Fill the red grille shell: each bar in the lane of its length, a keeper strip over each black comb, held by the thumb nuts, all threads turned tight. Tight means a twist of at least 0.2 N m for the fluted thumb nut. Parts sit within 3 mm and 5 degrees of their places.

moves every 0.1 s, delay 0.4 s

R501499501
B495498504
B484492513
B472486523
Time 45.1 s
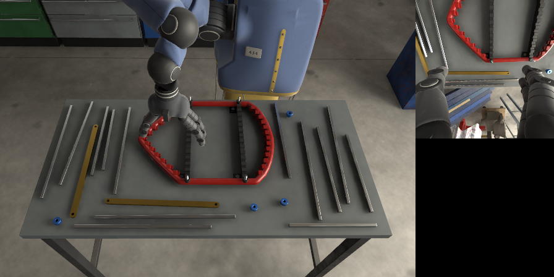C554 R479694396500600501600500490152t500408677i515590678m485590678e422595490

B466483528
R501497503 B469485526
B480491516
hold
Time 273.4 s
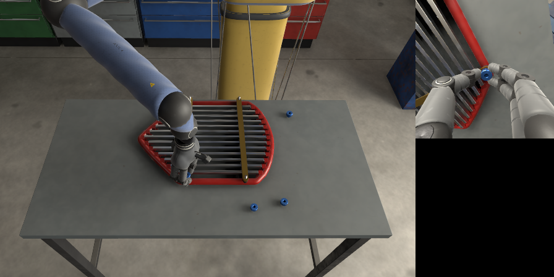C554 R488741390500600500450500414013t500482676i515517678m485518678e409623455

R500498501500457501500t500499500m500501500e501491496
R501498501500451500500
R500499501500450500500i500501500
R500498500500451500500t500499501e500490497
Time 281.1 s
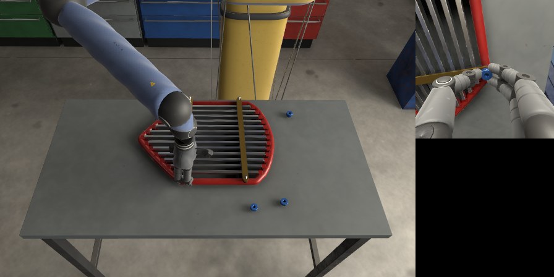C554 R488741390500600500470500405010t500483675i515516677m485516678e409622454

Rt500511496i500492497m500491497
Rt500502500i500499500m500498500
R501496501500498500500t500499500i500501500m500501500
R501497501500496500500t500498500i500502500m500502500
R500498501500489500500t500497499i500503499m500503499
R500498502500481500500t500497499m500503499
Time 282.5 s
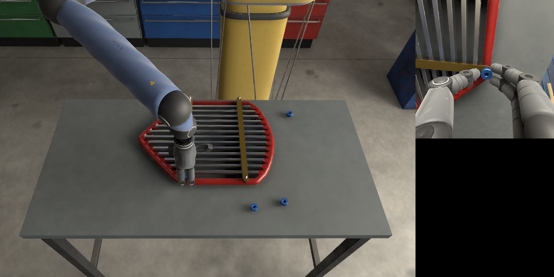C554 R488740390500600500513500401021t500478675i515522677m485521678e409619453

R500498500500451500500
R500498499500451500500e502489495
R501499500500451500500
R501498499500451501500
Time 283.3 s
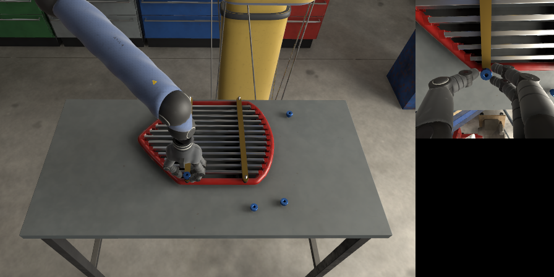C554 R487740389500600500600500501024t500476676i515523678m485523678e410611450

R502498500500450500500
R503498500500449501500
R503498501500448500500e505489494
R503498501500448500500
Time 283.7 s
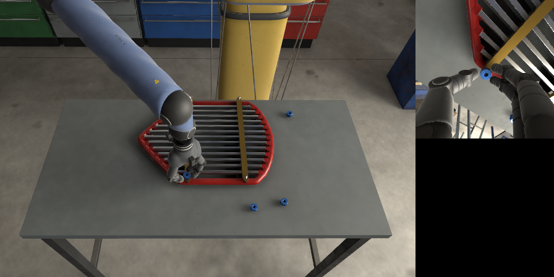C554 R487740389500600500574500567024t500476676i515523678m485523678e411607448

R501498501500449500500
R502499502500449500500e505487494
R502498502500448500500
R503498501500448500500
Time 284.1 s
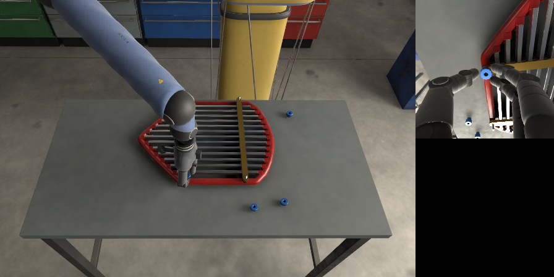C554 R488740388500600501509500600024t500476676i515523678m485523678e413601445

R502498502500448500500
R502499503500449500500e508487493
R501498503500449500500
R502498502499448500500
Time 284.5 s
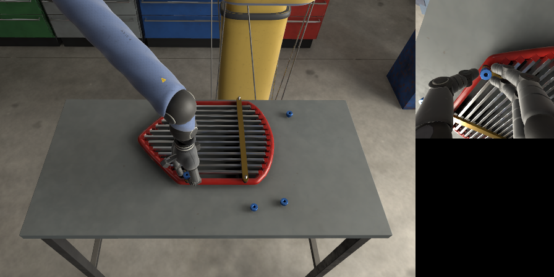C554 R488740389500600500438500578024t500476676i515523678m485523678e415595443

R501499503500448500500
R500497502500449500500e509484493
R500498502500449500500
R501498502500459501500
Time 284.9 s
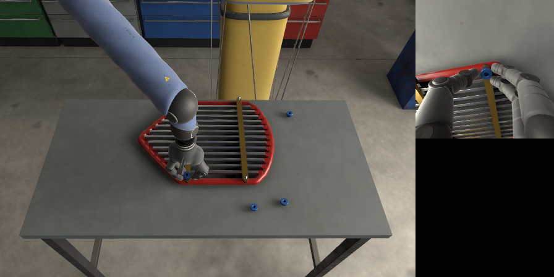C554 R489740389500600500401500515024t500476676i515523678m485523678e418589440

R501499502500479501500
hold
hold
hold
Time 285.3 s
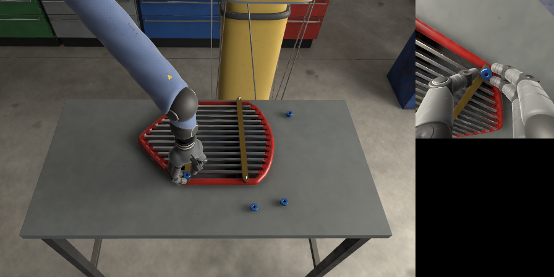C554 R489740390500600500418500443024t500476676i515523678m485523678e422582438

Rt500504500i500496500m500496500
R501498501500501500500
R501498501500502500500t500504500m500495500
R501498501500504500500t500504500i500501500m500501500
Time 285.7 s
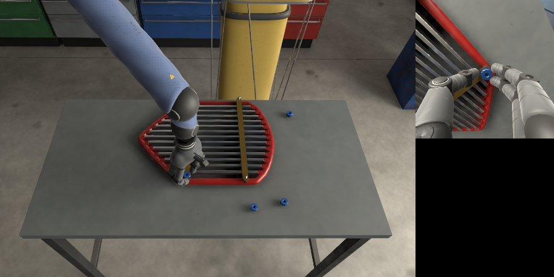C554 R488740390499600500430500428024t500476676i515523678m485523678e423581437

R502499501500511500500t500504499i500497499m500497499
R502499500499520500500t500514494i500488496m500488495e491518506
R501499500499532500500t500523488i500480492m500478491e486526511
R501498500500541499500t500525487i500480492m500476490
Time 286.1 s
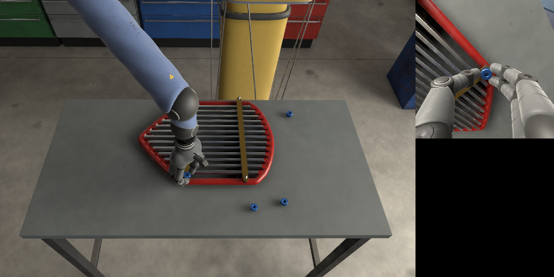C554 R488740390500600500429500430017t500480676i515520678m485520678e423581437

R501498500500547500500i500480492m500479492
R501498500500550500500i500482493m500480492
R501498500500551500500m500481492
R501498500500552500500t500523489i500483493
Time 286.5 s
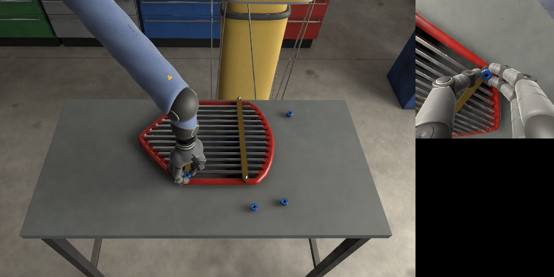C554 R489740389500600500412500452011t500484675i515517677m485517677e419587439

R500498501499552500500m500482493e494514506
R500498501499552500500t500522489
R500498501500552500500i500484493
R500498501500552500500m500483493
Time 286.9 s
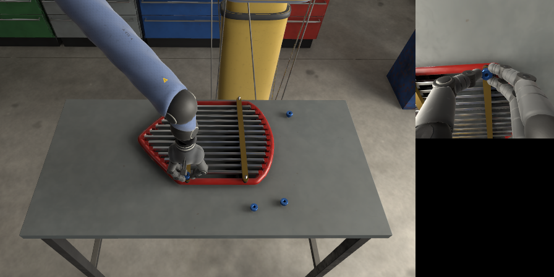C554 R489741389500600500402500521010t500484675i515516677m485516677e416594442

R500498502500551500500t500522490i500484494e495511506
R500498502500551500500
R500498502500552500500
R500498502499550500500
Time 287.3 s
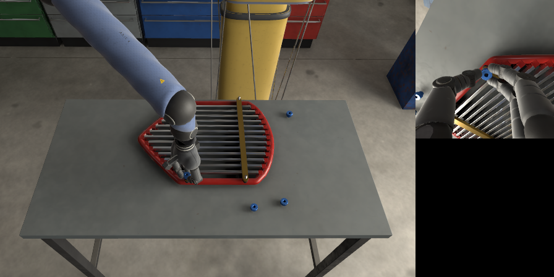C554 R488741388500600500444500583010t500483675i515516677m485516677e414600445

R500498502499547500500e497509505
R501498502500546500500t500521490i500486494m500484494e499503502
R501498502500548500500
R501498503500549500500t500520490m500485494e498510504
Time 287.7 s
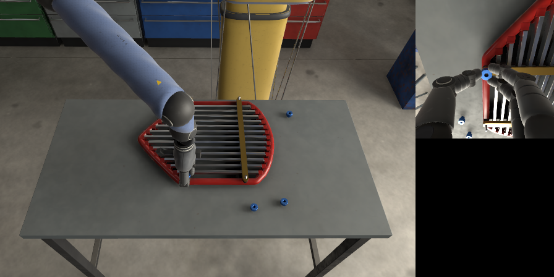C554 R488741388500600501516500599010t500483675i515516677m485516677e412605447

R501498503500549500500
R501498503499549500500e497509505
R501498503499549500500
R502498503500549500500
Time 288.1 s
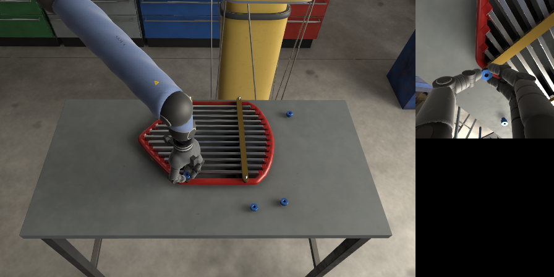C554 R487741388500600500576500565010t500483675i515516677m485516677e411608449

R502498502500550500500
R502498502500550500500e498510505
R502498502500549500500
R502498502500549500500
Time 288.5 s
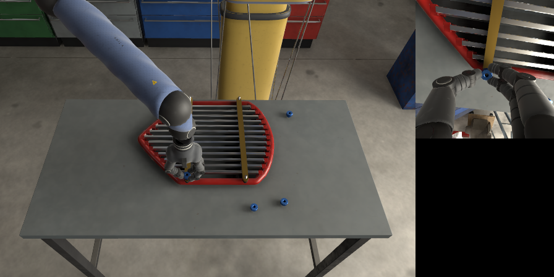C554 R487741389500600500600500499010t500483675i515516677m485516677e410612451

R502498502499550500500e499509504
R502498502499550500500
R502498501500549500500
R502498501500549500500t500521490i500485494m500484493
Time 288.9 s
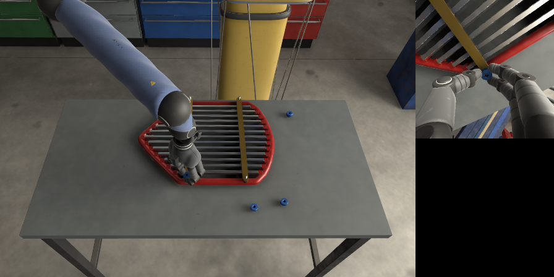C554 R487741390500600500574500433010t500483675i515516677m485516677e409617453

R502498501500550500500e501510503
R502498501500546500500
R501498501500529500500
R501498501500511500500
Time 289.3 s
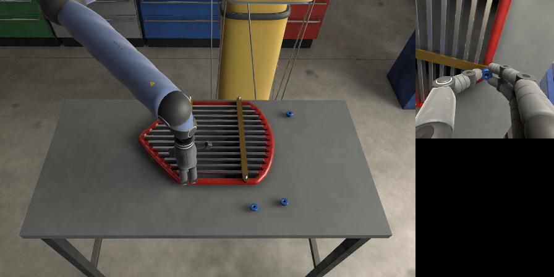C554 R488741390500600500511500401010t500483675i515516677m485516677e409621455

hold
hold
R500497501t500516493i500488495m500488495e499493498
Rt500505498i500496499m500496499e499490497
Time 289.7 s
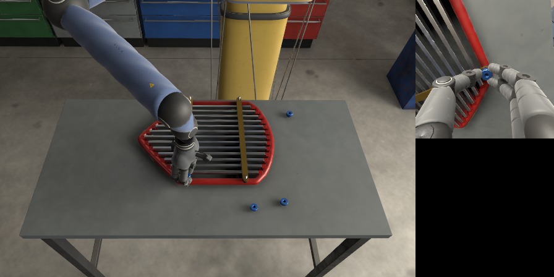C554 R488741390500600500452500412010t500483675i515516677m485516677e409625456

R500497501500498500500t500499500i500501500m500501500e500490496
R501497502500496500500t500498500i500502500m500502500e500492497
R501497502500489500500t500498500i500503500m500503500e500492497
R500498501500481500500t500498500
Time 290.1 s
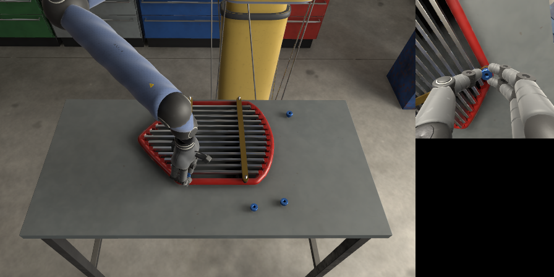C554 R488741390500600500451500413010t500483675i515516677m485517677e409624455

R500498501500468500500m500502500
R500498501500457500500i500500499
R500498501500452500500i500500499e500491497
R500498501500451501500
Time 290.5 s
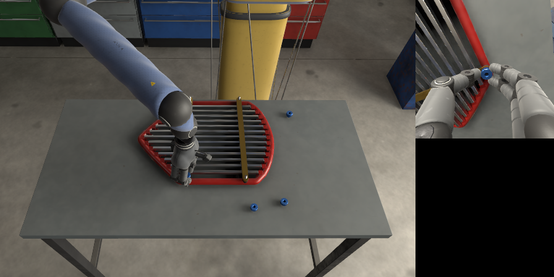C554 R488740390500600500458500409016t500480676i515520678m485519678e409620454

R500498501500450501500t500498500i500501501m500501500
R500498500500450500500i500501501e501490496
R500499500500451500500
R500498500500451500500t500499500i500501500m500501500
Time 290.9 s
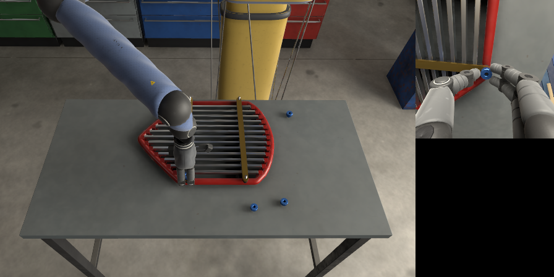C554 R488740390500600500513500401019t500479676i515520677m485521678e409617453

R500499500500451500500e503491495
R500498499500451500500t500499500
R501498499500451501500
R501498500500452501500
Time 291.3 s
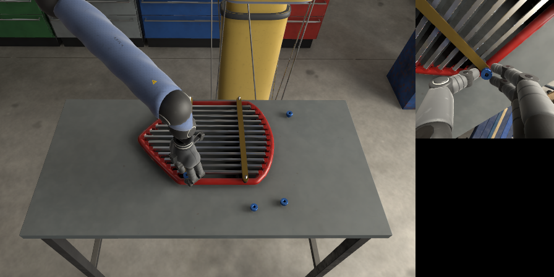C554 R487740390500600500576500435022t500477676i515522678m485522678e409612451

R501498500500453500500
R502498500500454500500
R502499501500452500500
R503498500500450500500
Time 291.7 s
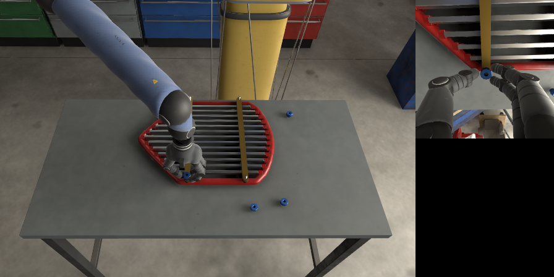C554 R487740389500600500600500501023t500476676i515522678m485522678e410608449

R502498500500449501500e504488494
R503498500500448501500
R503498500500448500500
R502499501500449500500e504488495
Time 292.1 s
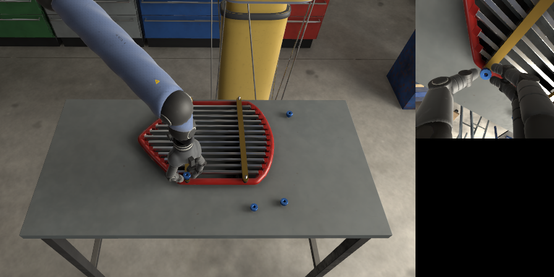C554 R487740389500600500576500565024t500476676i515522678m485522678e411605448

R502498501500449500500
R502498501500449500500
R503498502500448500500e506488494
R502498502500448500500
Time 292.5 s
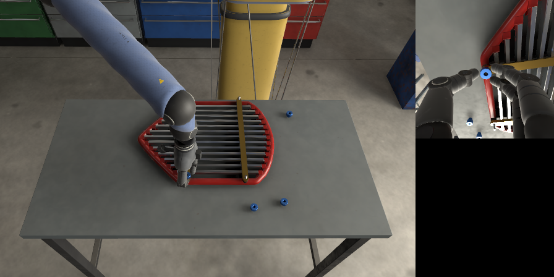C554 R488740388500600500511500599024t500476676i515522678m485522678e414600445

R502498502500449500500
R501499503500449500500e507486493
R502498502500448500500
R501498502500448500500
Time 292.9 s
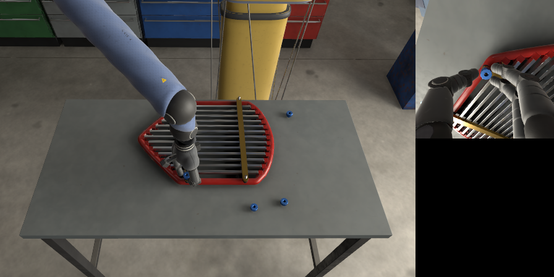C554 R488740389500600500440500580024t500476676i515522678m485522678e416594442

R501497502500449500500
R501499503500449500500e509485493
R501498503500449501500
R501498501499458501500
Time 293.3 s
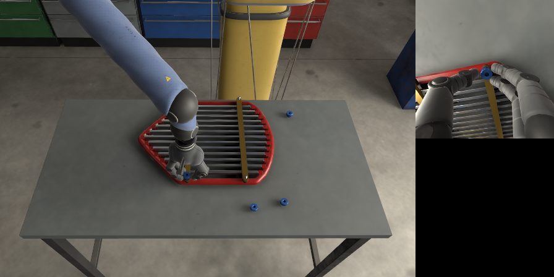C554 R489741389500600500401500517024t500476676i515522678m485522678e419588439

R501500502500478500500
hold
R500498501500500500500
hold
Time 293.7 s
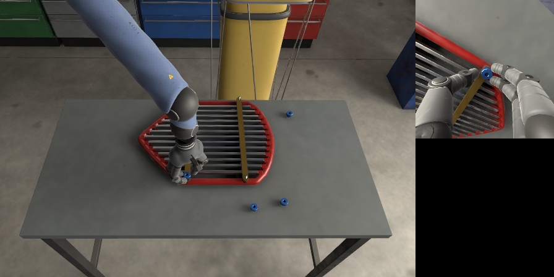C554 R489740390500600500416500445024t500476676i515522678m485522678e423581436

Rt500503500i500496500m500496500
Re497507502
R502498501500501500500t500503500i500496500m500496500
R501499501500502500500t500503500i500496500m500501500e494513504
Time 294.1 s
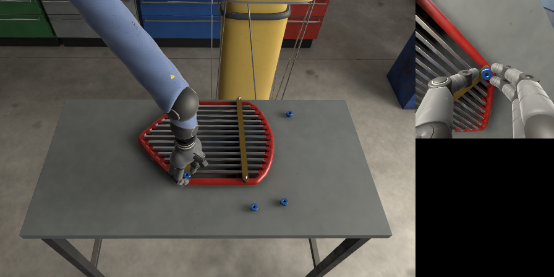C554 R488740390500600500429500430024t500476676i515522678m485522678e424579436

R501498501500506500500t500503501i500501500m500501500e492512505
R501499501500514500500t500503501
R501499501500525500500t500504500
R501499500500538500500t500507497i500493498m500494498
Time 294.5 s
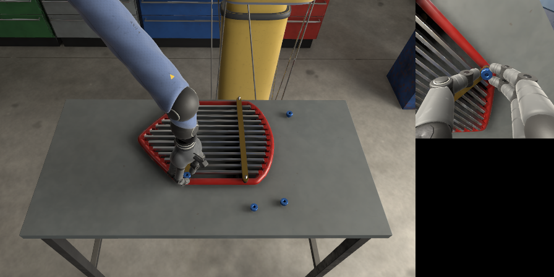C554 R489740390500600500428500430018t500479676i515519678m485520678e423581437

R501499500500547500500t500517492i500484495m500485495
R501499500500550500500t500526486i500476490m500477491
R500499500500551500500t500525486e495515505
R500498501499551500500t500526487i500478491m500479492
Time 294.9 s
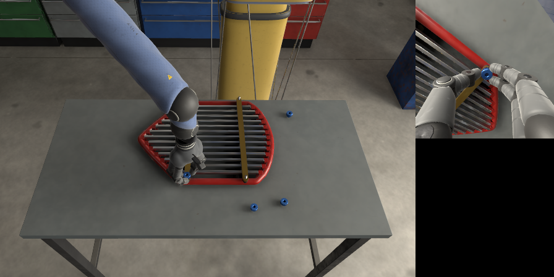C554 R489740390500600500416500446016t500482677i515520678m485521678e420585438

R500498501499551500500
R500498501500551500500t500526486m500480492
R500498501500551500500e496516505
R500498501500551500500
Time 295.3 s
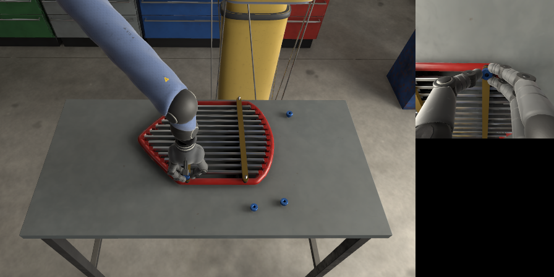C554 R489740389500600501401500514009t500484675i515516677m485517677e417591441

R500498502500550500500e496514505
R500498502500550500500
R500498502500551500500
R500498502499551500500e496513506
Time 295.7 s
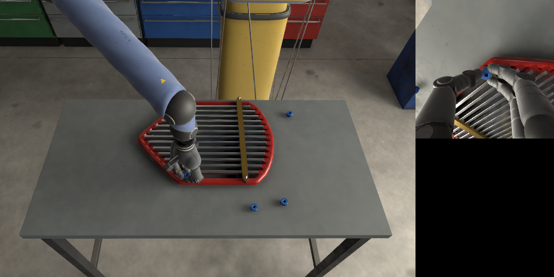C554 R488740388500600500437500578009t500484676i515515677m485517677e415597444

R501498503499551500500
R501499503500551500500
R501499503500550499500e498510504
R501498503500548500500e498502502
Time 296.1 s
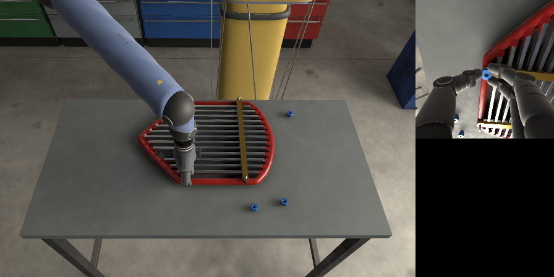C554 R488741388500600501506500600009t500484676i515515677m485517677e412603446

R501498502500546500500
R502499502500532500500
R502498501500514500500
hold
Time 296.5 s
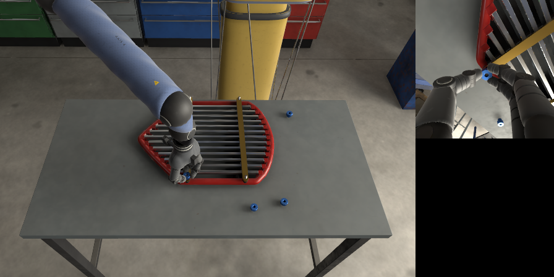C554 R487741388500600500571500570009t500484676i515515677m485517677e411607449

hold
R502498502499518500500
R502498502499536500500e498508504
R502498502500545500500
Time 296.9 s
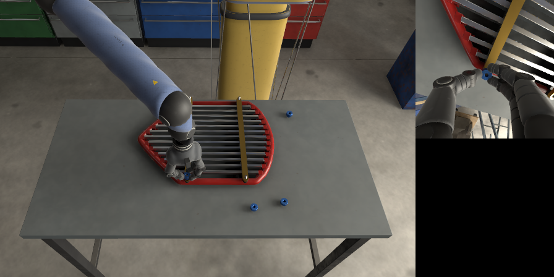C554 R487741389500600501595500531009t500484676i515515677m485517677e410609450

R502498502500546500500
R502498501500532500500
R501498501500514500500e500500500
Ri500483492m500479491
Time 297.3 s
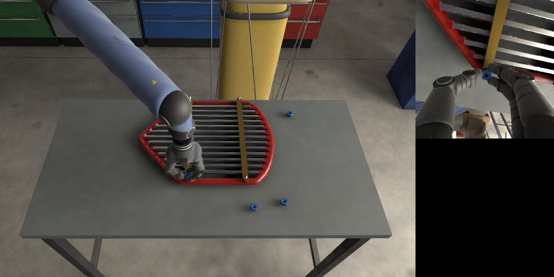C554 R487741389500600500600500507009t500484676i515514677m485517677e410611451

hold
R502498500499502500500
R502498500499516500500
R502498501500531500500
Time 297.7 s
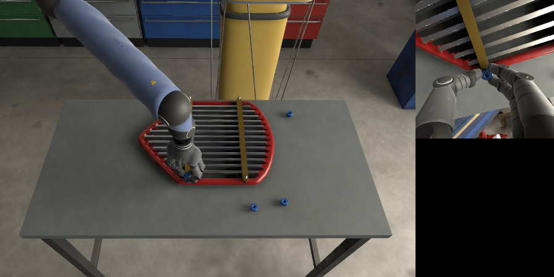C554 R487741390500600501593500463009t500484675i515513677m485518678e409613452

R502498500500527500500m500477490
Ri500487494m500475490
Ri500489495m500474489
hold
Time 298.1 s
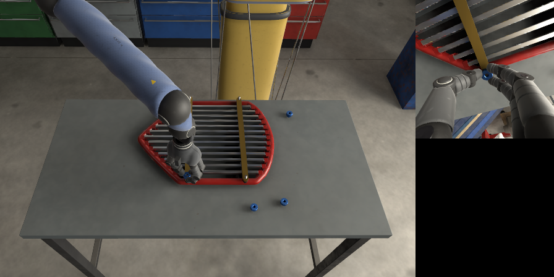C554 R487741390500600500590500456009t500484675i515513677m485519678e409613452

Rt500521490i500492496m500478492
Rt500508497i500497499m500491498
Rt500499500i500501500m500501500
Rt500498500i500502500m500502500
Rt500498500i500503500m500503500
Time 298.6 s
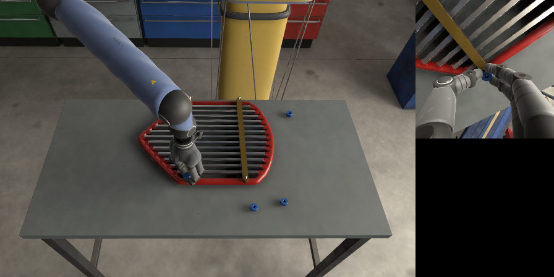C554 R488741390500600500577500436009t500483676i515510676m485521678e409615453

Rt500497500i500505500m500504500
Rt500493500i500513501m500505500
Ri500517502m500502500
Rt500495501i500517502m500499500
Ri500508502
Ri500500501
Ri500497500
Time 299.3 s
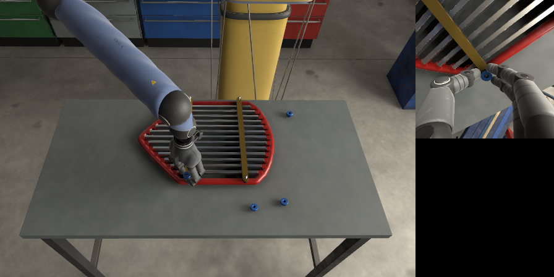C554 R488741390500600500577500436019t500478676i515514676m485526678e409615452

hold
R501497501i500498500
R501495501
R501492501
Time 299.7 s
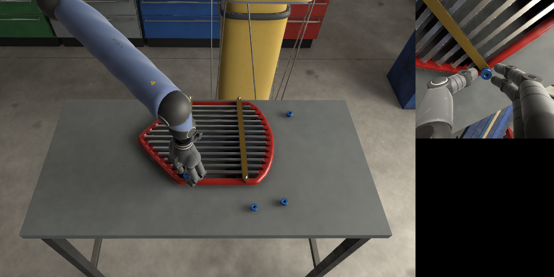C554 R487741390500600500577500436030t500474677i515528678m485525678e409615452

R502489501
R506484499500492500500
R512482496500481501500
R519485493500469501500e514490484
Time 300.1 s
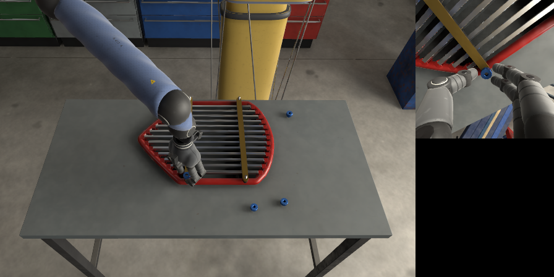C554 R487740390500600500577500436029t500473677i515525678m485525678e409615453

R525492491500460501500e519490480
R528496489500456500500e522493479
R528498489501455500500e522494480
R527499489500455500500e523494480
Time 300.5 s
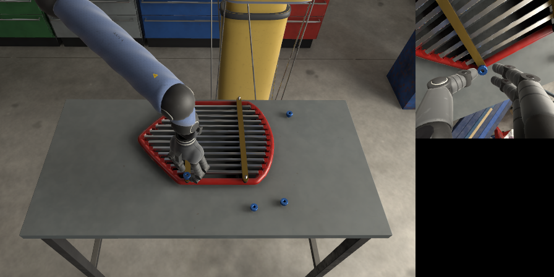C554 R490734388500600500587500451029t500473677i515525678m485525678e410612451

R527498490500455500500e523493481
R527498490500455500500e524492481
R527498490499455500500
R528498490499454500500
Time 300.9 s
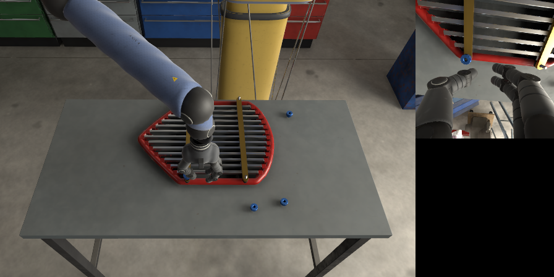C554 R501733383500600501599500513029t500473677i515525678m485525678e418608442

R527498489500454501500
R527498489500455501500
R528499490500455500500e528489483
R528499490499455500500e529487483
